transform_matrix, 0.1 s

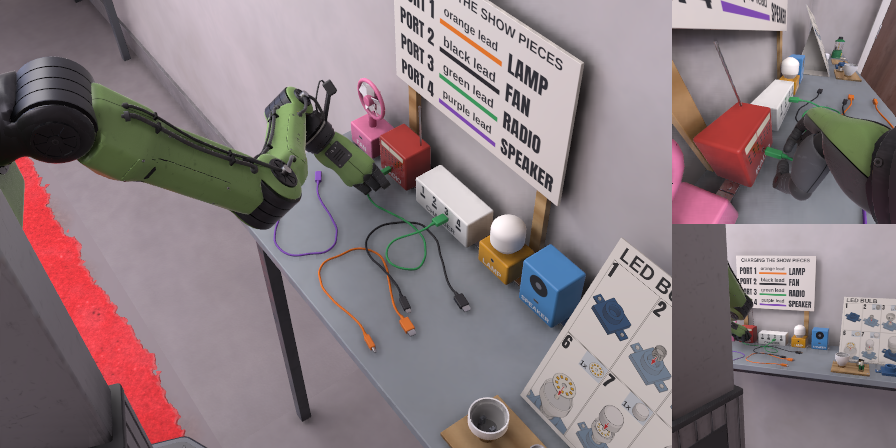R 316 -619 23, 18 -49 -85, -93 -36 0, 6, tips 17 32 107, 18 62 108, 7 44 67, -10 42 60. Base. Camera -773 -384 1127, 67 -9 -74, -22 -97 -8
matrix: 0.304 -0.935 0.185 0.316 -0.799 -0.356 -0.485 -0.619 0.519 0.000 -0.855 0.023; gripper: 0.006; thumb: 0.017 0.032 0.107; index: 0.018 0.062 0.108; middle: 0.007 0.044 0.067; ring: -0.010 0.042 0.060
base: 0.000 0.000 0.000

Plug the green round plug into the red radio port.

matrix: 0.304 -0.935 0.184 0.316 -0.798 -0.356 -0.486 -0.619 0.519 0.001 -0.855 0.023; gripper: 0.002; thumb: 0.018 0.036 0.106; index: 0.019 0.057 0.107; middle: 0.006 0.043 0.074; ring: -0.010 0.040 0.066
